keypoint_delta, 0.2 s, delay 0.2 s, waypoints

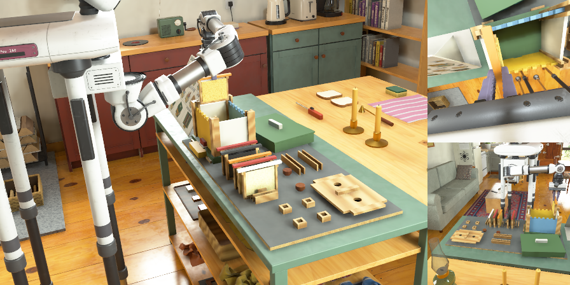R -39 517 1896, 0 100 1, 33 1 -94, 13. Base. Camera 807, -3 39 92, 100 7 0

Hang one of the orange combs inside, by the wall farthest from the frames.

R499503500504500493500500506 B499500500
